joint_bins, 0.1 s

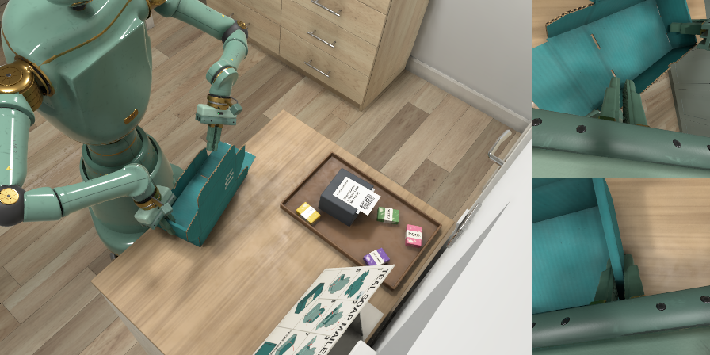R joints 93 51 -111 118 -151 72 54, 489 -214 835, 40 5 -92, 12 -99 0, 9. L joints 49 37 -53 122 83 -82 58, 443 39 902, 22 -61 -76, -57 -71 41, 6. Torso joints 289. Base. Camera 1039 -605 2061, -29 46 -84, 83 56 2

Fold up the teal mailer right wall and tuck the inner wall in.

128 127 129 116 143 116 107 0 124 132 133 128 123 132 148 14 128 128 128 128
